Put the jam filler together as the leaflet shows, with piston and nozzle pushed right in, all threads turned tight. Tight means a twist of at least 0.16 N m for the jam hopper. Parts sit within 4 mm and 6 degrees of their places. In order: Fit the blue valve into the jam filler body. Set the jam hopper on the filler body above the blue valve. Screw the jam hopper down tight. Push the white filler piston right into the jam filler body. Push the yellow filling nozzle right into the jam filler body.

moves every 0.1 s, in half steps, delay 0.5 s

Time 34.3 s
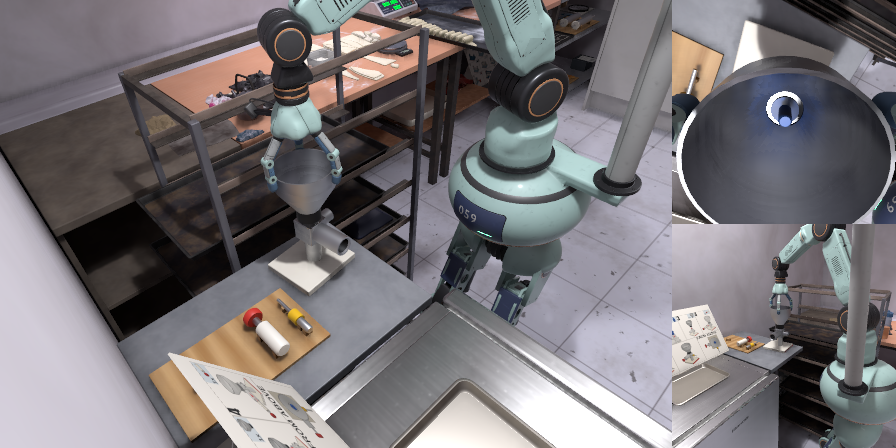C540 R475620431500600500579500561119t500434647i559534647m441535647e549524459

R500500500500386500500
R500500500500384500500m500499499
R500500500500384500500t500500499
R500500500501386498500
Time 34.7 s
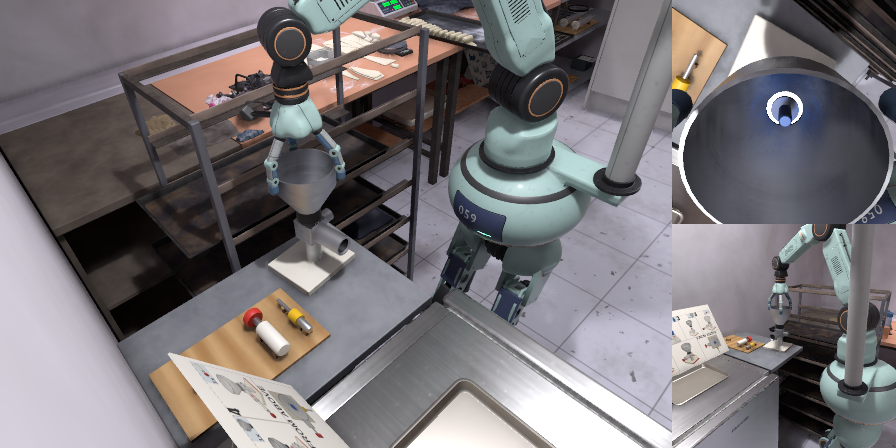C540 R475620431500600500560500580134t500426647i565538647m435539647e549524459

R500500500501386498500
R500500500498384499500
R500500500498386499500
R500500500500384500500
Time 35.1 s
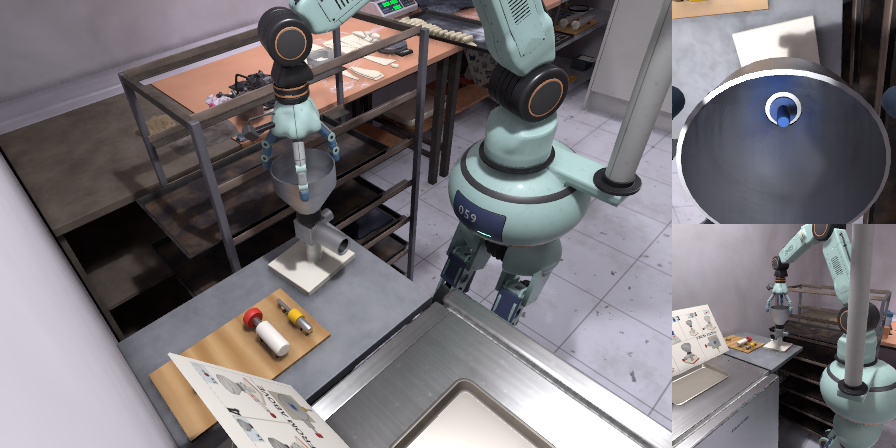C540 R475620431500600500467500594136t500424647i566538647m435538647e549524459

R500500500500382500500
R500498500501386498500
R500498500501384498500
R500500500500386500500
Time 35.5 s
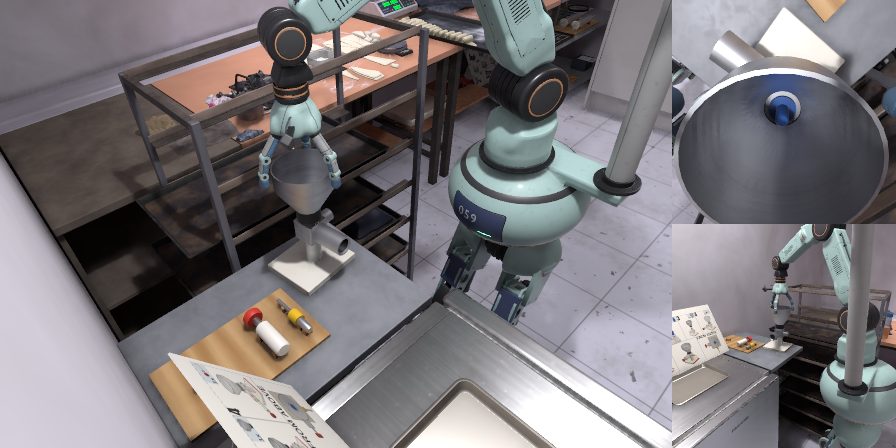C540 R475620431500600500407500536136t500424646i566538647m434538646e549524459

R500500500498384499500
R500500500501386498500
R500500500500384500500
R500500500500384500500
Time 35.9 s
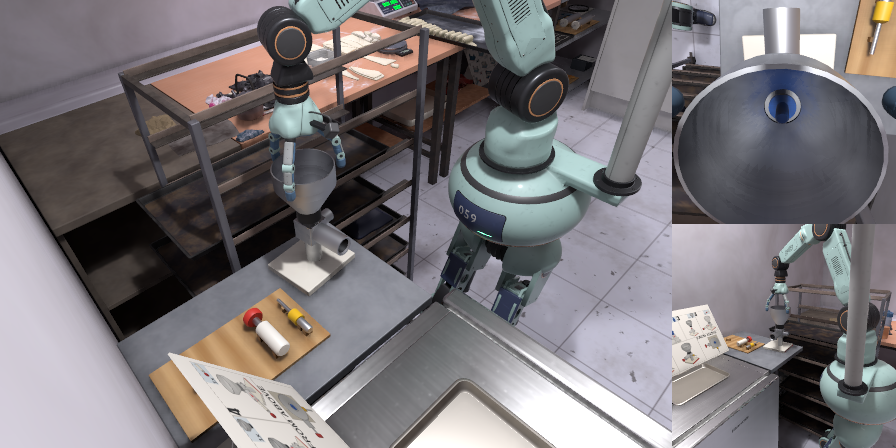C540 R475620431500600501413500450136t500424646i566538647m434538646e549524459

R500500500500384500500
R500500500501384498500
R500500500501382498500
R500500500498384499500
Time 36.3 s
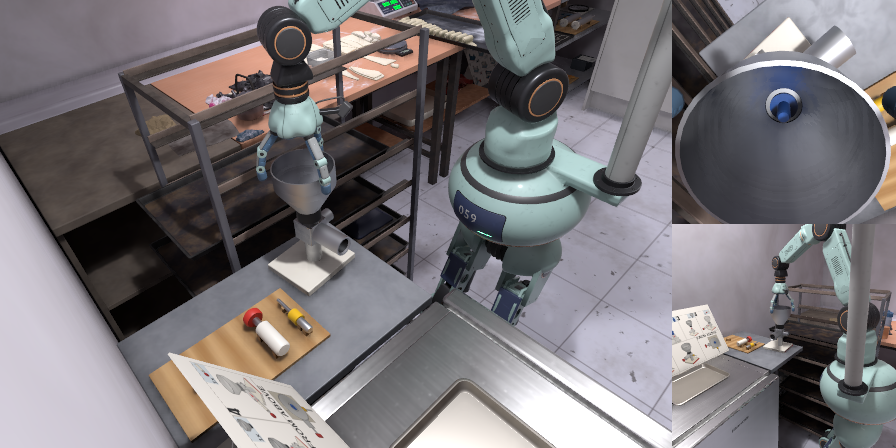C540 R475620431500600500472500404136t500424646i566538647m434538646e549524459

R500500500498384499500
R500500500500384500500
R500500500500394500500
R500500500500434500500
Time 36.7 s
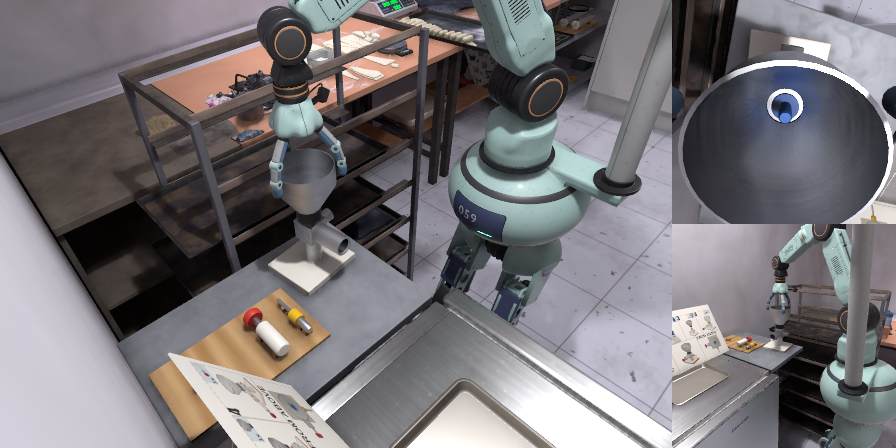C540 R475620431500600501565500424136t500424646i566538647m434538646e549524459

R500500500500478500500
hold
hold
Rt500507500i496498499m506497500
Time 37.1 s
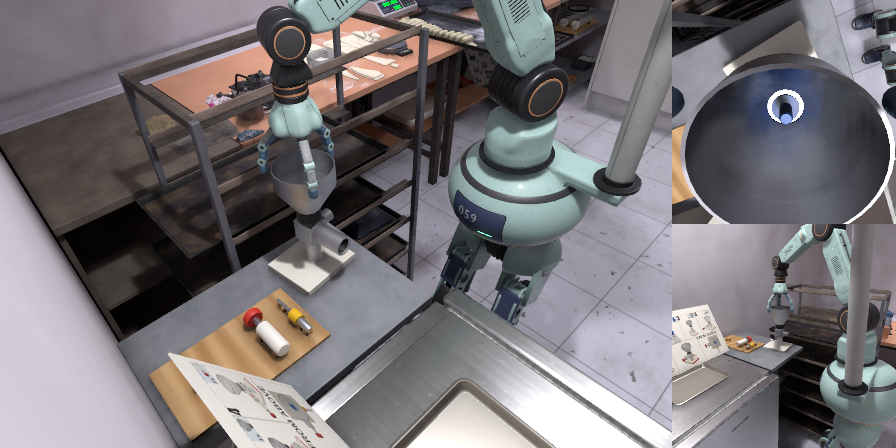C540 R475620431500600500600500500136t500424646i566538647m434538646e549524459

R500502500t500513500i491495499m511494500
Ri491495499
R500504500i496498500m505497500
Rt500496501i496498501m504498501
R500502500500508500500t500500502i490494502m510494502
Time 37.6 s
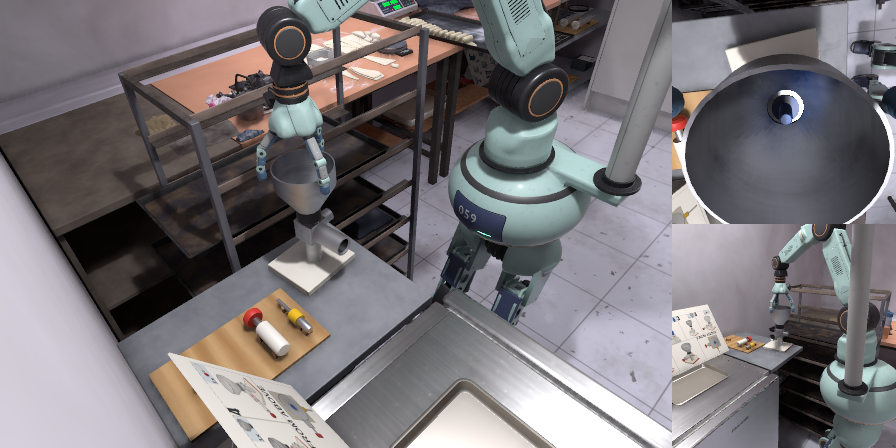C540 R475620431500600500599500510136t500424646i566538647m434538646e549524459

R500502500500548500500t500506502i484491502m516491502
R500502500500592500500t500509502i483491503m516490502
R497502500502612501500i483492502
R497502500502614501500m516492501
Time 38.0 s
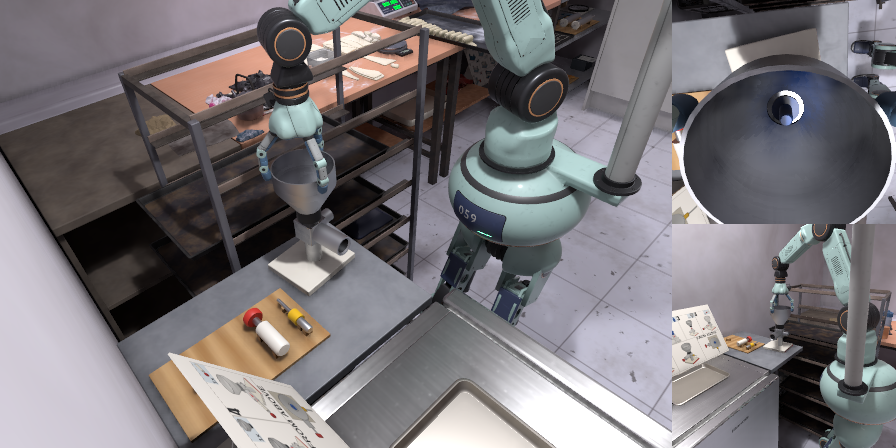C540 R475620431500600500600500510120t500433646i560535646m442534646e549524459

R498504499499618502500
R498504499499618502500
R498504499502618501500
R498504499502614501500
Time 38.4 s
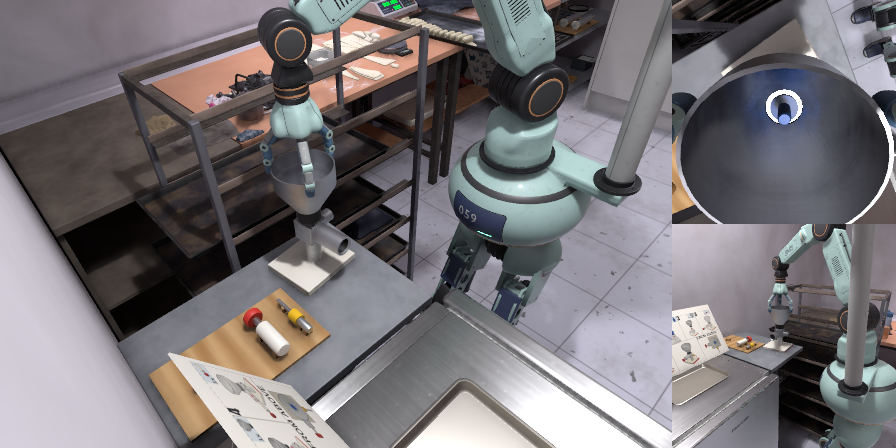C540 R475620431501600500589500454117t500433648i559533647m443532647e549524459

R498504499500614500500
R500504500500616500500
R498504499502616501500
R500504497502616501500
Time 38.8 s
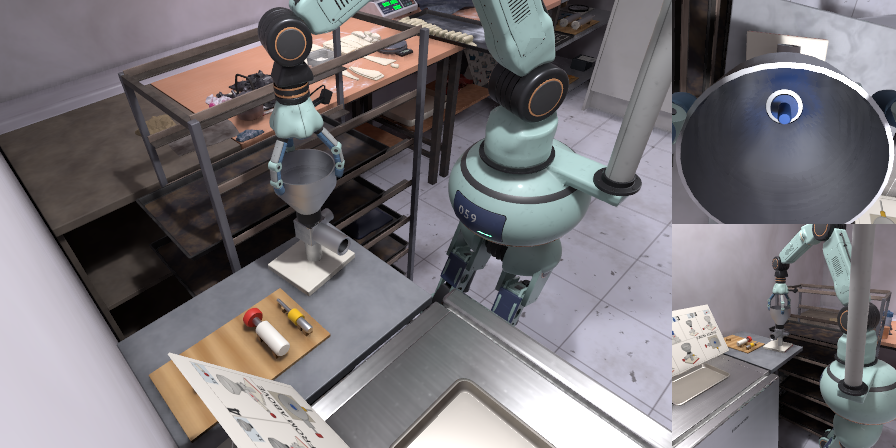C540 R475620431500600500531500405117t500433648i560532647m443532647e549524459

R500502497502616501500
R500502497500616500500i484495502
R500504497500616500500
R500504497502616501500
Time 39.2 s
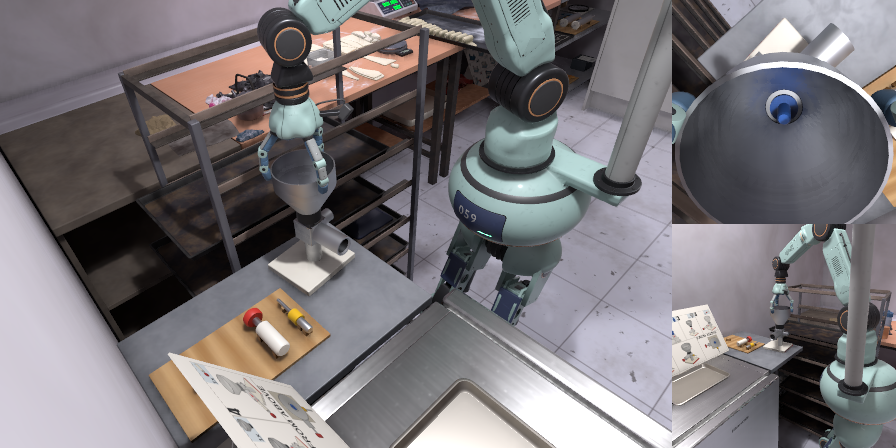C540 R475620431500600500447500415117t500432648i559532647m443532647e549524459

R500502497503614500500
R498502496500616500500
R497504498500618500500
R497504498500614500500i486493502m518494502
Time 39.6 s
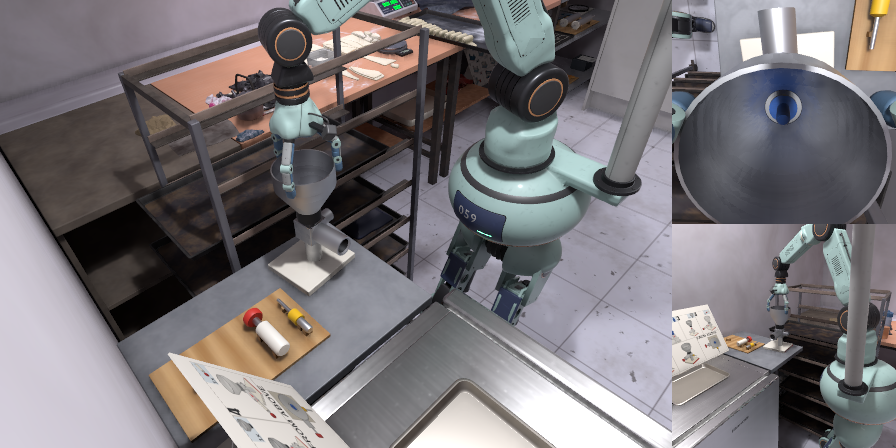C540 R475620431500600500400500499117t500432648i558532647m442531647e549524459

R497504498501614498500
R497502498501614498500
R497504498502618501500
R497504498502618501500
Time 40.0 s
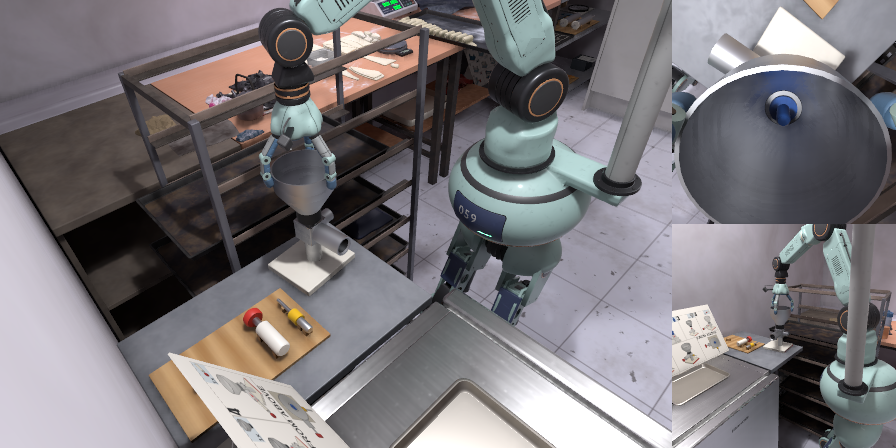C540 R475620431500600500427500569117t500432648i558533647m442531646e549524459

R498504499500614500500
R497504500500608500500
R497504500500568500500
R497504500500524500500
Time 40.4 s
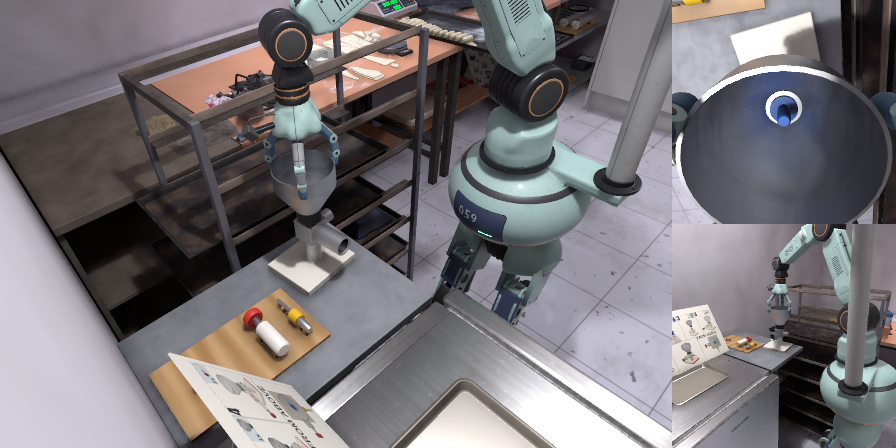C540 R475621431500600500506500600118t500433648i558533647m442533647e549524459

hold
hold
R498502499t500505500i489494501m513494501
Rt500502500i496498501m505498501
